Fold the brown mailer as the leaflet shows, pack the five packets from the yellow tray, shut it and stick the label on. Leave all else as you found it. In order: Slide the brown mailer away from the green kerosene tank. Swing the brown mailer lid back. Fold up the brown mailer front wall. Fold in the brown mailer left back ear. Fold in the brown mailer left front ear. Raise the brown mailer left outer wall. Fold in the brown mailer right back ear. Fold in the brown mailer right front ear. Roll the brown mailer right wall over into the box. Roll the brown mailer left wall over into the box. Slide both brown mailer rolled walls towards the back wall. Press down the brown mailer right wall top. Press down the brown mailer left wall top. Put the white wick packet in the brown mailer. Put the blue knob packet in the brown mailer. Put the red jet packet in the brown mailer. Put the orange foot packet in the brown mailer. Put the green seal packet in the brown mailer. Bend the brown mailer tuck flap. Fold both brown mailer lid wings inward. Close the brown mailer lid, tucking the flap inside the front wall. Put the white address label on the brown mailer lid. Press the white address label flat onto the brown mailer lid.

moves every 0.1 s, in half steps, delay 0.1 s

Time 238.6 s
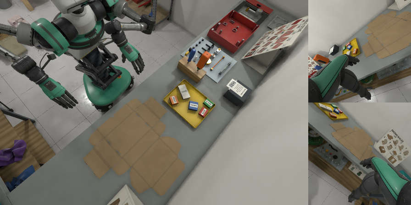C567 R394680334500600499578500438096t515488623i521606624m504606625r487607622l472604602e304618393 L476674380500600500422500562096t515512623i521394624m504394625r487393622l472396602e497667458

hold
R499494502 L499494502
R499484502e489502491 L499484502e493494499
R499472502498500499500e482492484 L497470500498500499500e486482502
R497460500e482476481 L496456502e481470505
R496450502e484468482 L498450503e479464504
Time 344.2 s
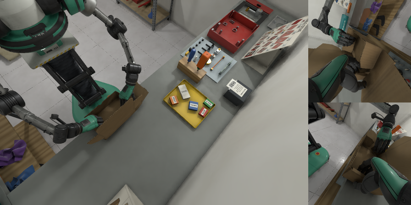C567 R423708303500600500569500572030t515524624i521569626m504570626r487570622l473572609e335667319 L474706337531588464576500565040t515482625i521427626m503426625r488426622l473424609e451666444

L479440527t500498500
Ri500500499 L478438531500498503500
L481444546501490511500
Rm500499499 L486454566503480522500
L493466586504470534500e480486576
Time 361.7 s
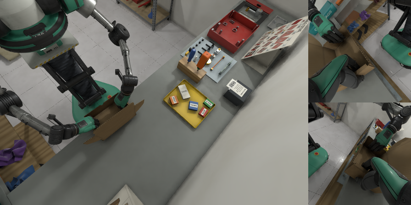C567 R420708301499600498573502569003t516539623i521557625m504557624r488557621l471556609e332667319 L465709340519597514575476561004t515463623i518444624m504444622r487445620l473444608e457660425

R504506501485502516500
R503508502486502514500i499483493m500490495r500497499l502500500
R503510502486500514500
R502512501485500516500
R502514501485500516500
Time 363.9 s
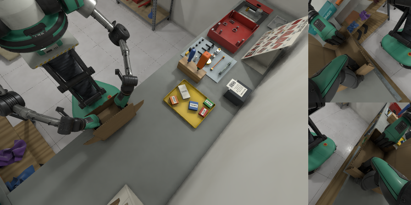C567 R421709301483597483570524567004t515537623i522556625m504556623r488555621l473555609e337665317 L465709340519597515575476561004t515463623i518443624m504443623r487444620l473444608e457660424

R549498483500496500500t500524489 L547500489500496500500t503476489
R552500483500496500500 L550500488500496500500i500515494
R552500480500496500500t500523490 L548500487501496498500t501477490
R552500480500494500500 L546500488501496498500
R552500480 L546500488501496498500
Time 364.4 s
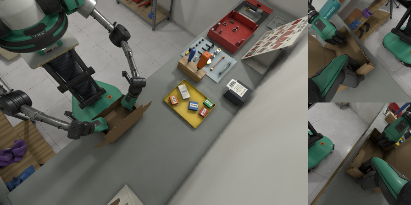C567 R433709297483597483569524569004t515537623i522557625m505556623r488556621l473555609e350659316 L476708337518597516573476564005t517462623i521443625m504443623r487444620l473444608e458656419

R550500481498496499500 L546500488500496500500
R540502485 L537502491498496499500
R527504491498498499500 L525504494
R514504496 L512504497
L506504499501500498500
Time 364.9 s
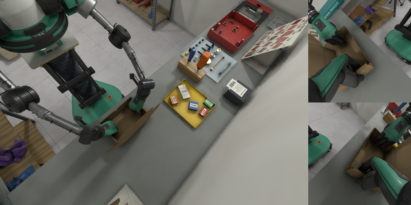C567 R444709292484597483566524571004t515537624i522556625m505556623r488556621l473555609e364650317 L486709334517597516571477566005t517463623i521443625m505443623r487444620l473444608e459652413

Rt499522490i499492497
hold
Rt499517494i499494498m500495498
Rt500506498i500498499m500498499r500499500
Rt500499500i500501500m500501500r500501500l500501500
Rt500499500r500502500l500502500
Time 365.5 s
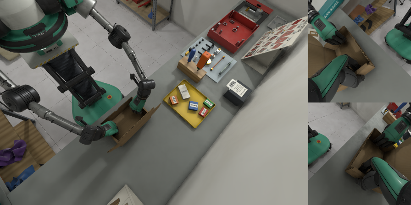C567 R445709292484597482566524571005t515536624i521556625m505556623r488556621l473555609e365649317 L486709334518597516571476566005t517463623i521443625m505443623r487444620l473444608e459652412

Rt500499500i500502500m500502500r500503500l500503500
Rt500498500i500502500m500503500r500503500l500503500
Rt500494500i501506500m500507501r500507500l500507500
Rt500488500i500514500m500513501r500510500l498514501
Rt500484500i500519500m499518502r500515501l499514501
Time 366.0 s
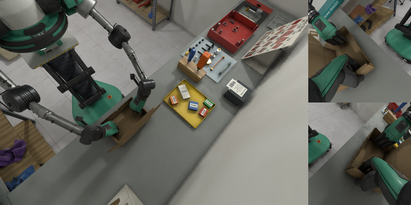C567 R444709292484597482566524571013t515533624i522561625m505561623r488560621l473560609e365649317 L486709334518597516571476566005t517463623i521443625m505443623r487444620l473444608e460652412

Rt500484500i499517500m499518501r500512501l499516501 L499504502
Ri499509500m499510501r500513501l501513500
Rr500508500
hold
hold
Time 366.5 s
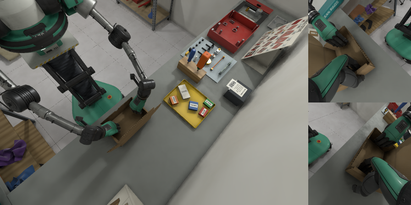C567 R444710292484597482566524571052t515514624i521581625m504581625r488580622l473582610e365649317 L486709334518597516571476566005t517463623i521443625m505443623r487444620l473444608e460652412

hold
R500494500 Lt501478490m500505497r501501500l500499501
R500490500
R500488500
R502486501503500500500 Ll500501500
R505478504509502492500
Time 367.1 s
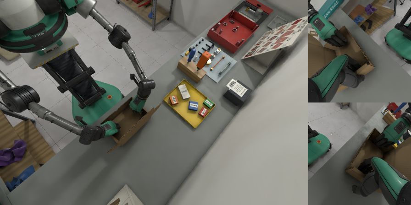C567 R444708292484597482566524571053t515513624i521581625m504581625r488581622l473583610e365649317 L486709334518597516571476566005t517463623i521444625m504444623r488444620l473443609e460652412

R506468505516502487500
R502460504517504485500
R502454501514504486500
R497448498509502492500
R493442492
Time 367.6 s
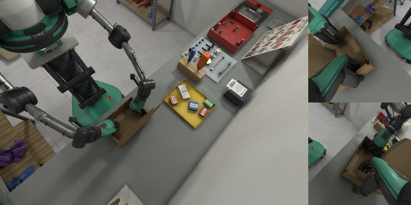C567 R446699294494600493570509571053t515513624i521581625m504581625r488581622l473583610e361650315 L486709334518597516571476566005t517463623i521444625m504444623r488445620l472444609e460652412

R484450482
R476468476
R471490472
R473504473 Li499515493l500501500
R484518482
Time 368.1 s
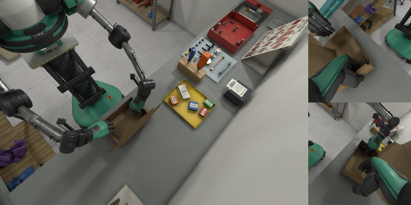C567 R441689289495600495570507571053t515513624i521581625m504581625r488581622l473583610e358649312 L486709334518597516571476566005t517463623i521444625m504444623r488445620l472444609e459652412

R495524493
R502526501
R502524501
R500516500
hold
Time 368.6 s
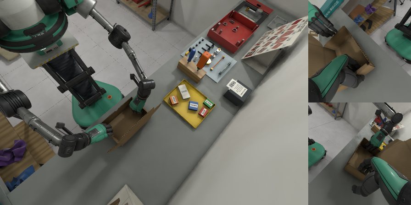C567 R439694287496600496570506571052t515513624i521580625m504580625r488581622l473583610e357650312 L486709334518597516571476566004t517463623i521444624m504444623r488445620l472445609e459652412

Ri500502501
hold
Rm500502500
Ri500503501
Lt501483494i499511496m500503499
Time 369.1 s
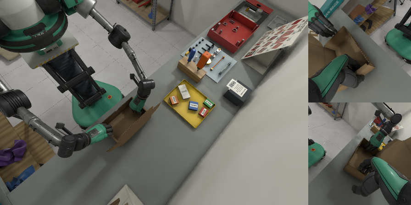C567 R439694287496600496570505571052t515513624i521580625m504581625r488581622l473583610e357650312 L486709334518597516571476566004t517463623i521444624m504444623r488445620l472445609e459652412

Lt500494499i500504499m500501500
Rm500499500 Lt500501500i500499500m500499500r500499500l500499500
Ri501503501 Lt500501500i501499500m500499500r500498500l500498500
Lt500501500i500498500m500498500r500497500l500497500
Ri501504501 Lt500502500i500498500m500497500r500497500l500497500
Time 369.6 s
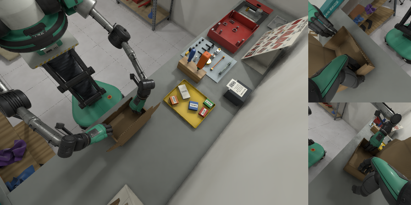C567 R439694287496600496570505571052t515513624i521580625m504581625r488581622l473583610e357650312 L486709334518597516571476566008t516465624i521442625m504443623r488443620l472443609e459652412

Lt500507499i500494500m500493500r500492500l500493500
Lt499512500i500486500m500487501r500490501l500486500
Lt499516500i500481500m500483502r500485501l500482500
Lt499516501i500484501m500483502r500483501
Ri500505500 Lm500490501l501489500
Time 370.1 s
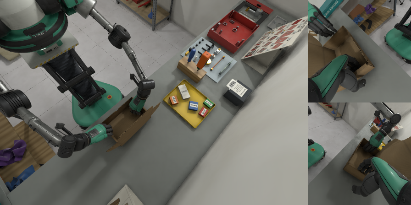C567 R439694287496600496570505571052t515513624i521580626m504581625r488581622l473583610e357650312 L486709334518597516571476566044t515482624i521422625m504424625r488426622l472424609e459652412

Ll500493500
Ll500495500
Lr499499500
Ri500505500
L501496498
L501490498
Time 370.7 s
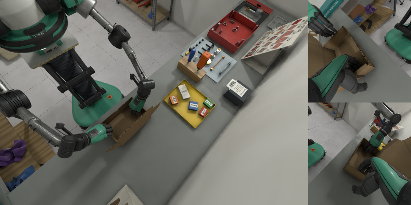C567 R439694287496600496570505571053t515513624i521581625m504581625r488581622l473583610e357650312 L486709334518597516571476566053t515488625i521419626m504419625r487419622l472417609e459652412

L501486498499498502500
L500484497496498505500
Ri500505501 L497476495489496514500
L494466495482494519500
L498454499485496516500
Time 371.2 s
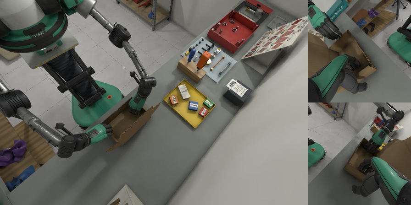C567 R439694287496600496570505571053t515513624i521581625m504581625r488581622l473583610e357650312 L485704333511599511570484569053t515488625i521419626m504419625r487419622l472417609e460652413

L505444504491498508500
L511440509496498505500
L518448516
L527468527
L534492532
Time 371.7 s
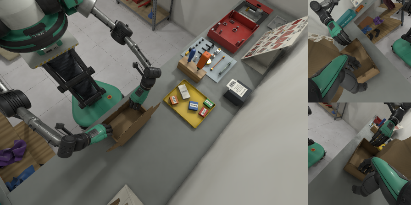C567 R439694286496600496570505571053t515513624i521581625m504581625r488581622l473583610e357650312 L487690335505600505570493571053t515488625i521419626m504419625r487419622l472417609e463650417

L527514524
L514524511
L504528501
L501528498
Ri500506500 L501518498
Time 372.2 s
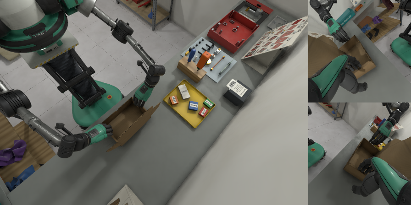C567 R439694287496600496570505571053t515513624i521581625m504581625r488581622l473583610e357650312 L491694340505600505570493571053t515488625i521419626m504420625r487419622l472417609e464650420

hold
Lm500498502
Li501499500
Lm499497502
hold
R500510500i501505501 L503508502i500499500m499496502
R500486500 L502488501i500499500
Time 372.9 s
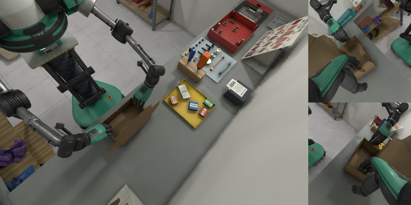C567 R439694287496600496570505571053t515513624i521581625m504581625r488581622l473583610e357650312 L491694339504600504570494571053t515488625i521419625m504421624r487419622l472417609e463651420

R491462498499502502500e483496486 L498466503503498500500m500496502
R461454495500514497500i500498500e439512477 L470458512499488502500
R422466492501524493500i500496499 L436468526496476502500i500501500m500501499
R398480491503530490500i500496499 L413484536493470502500m500502499
R392486488504534488500 L408494539492468504500
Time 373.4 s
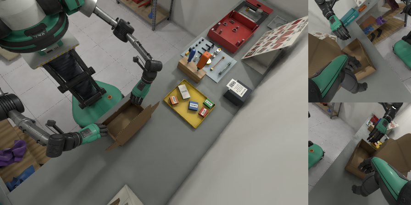C567 R432687285498600496576504564054t515513624i521583626m504581625r488581622l473583610e345653309 L486687342503600504563495577055t515488625i521419625m504417626r487419622l472417609e463653428

R396490487506536489500i500499500 L409500538492466507500
R396492487505534491500 L412502537492466507500
R396492487505534491500 L412502537493466505500
R395492488505534491500 L410500536493466505500
R395492488506534489500 L409500535492466507500
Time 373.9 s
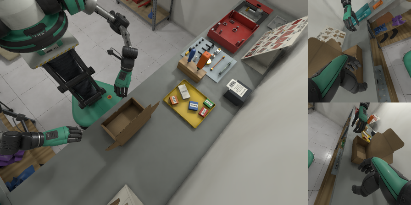C567 R404683282508600498592494538053t515513624i521581625m504581625r488581622l473583610e313662314 L462687352500600497537503593054t515488625i521419625m504419626r487419622l472417609e454662452

R395492488504534488500e402508560 L414500534493468505500
R396492487503536490500e414508570 L447500522496480502500
R396494487505536491500e428508575 L481500508
R396494487505534491500e441508581
R397494488505534491500
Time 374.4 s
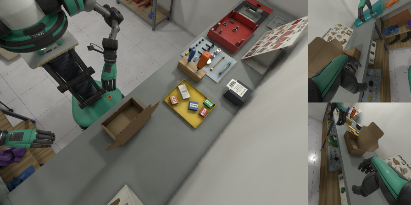C567 R377680280518598497598482506053t515513624i521581625m504581625r488581622l473583610e288665330 L445686358499600491516509598054t515488625i521419625m504419626r487419622l472417609e444664465

R396492487505534491500
R402494489505532491500
R437498493502520494500
R475500496501508498500
R497502498
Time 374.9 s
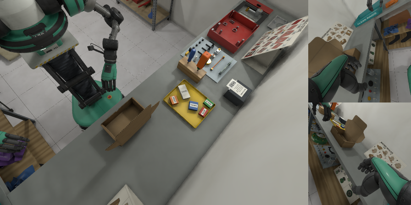C567 R353678277526596494594474480053t515513624i521581625m504581625r488581622l473583610e280667350 L445686358499600491516509598054t515488625i521419625m504419626r487419622l472417609e444664465

hold
hold
hold
Lt500501500i500498500
Lt500506500i500492501m501496500r500506498l500501500
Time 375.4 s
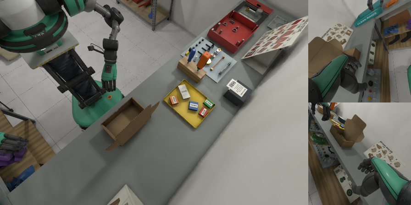C567 R352679277525597494594474479053t515513624i521581625m504581625r488581622l473583610e280667350 L445686358499600492517508598054t515488625i521419625m504419626r487419622l472417609e444664465

Lt500514501i501487501m501488501r501523489l503517498
Lt500521499i502480499m502480500r502540465l506537485
Lt500519498i502483498m502480499r503533451l506540464
Ll503526457
Lr501502482l501507467
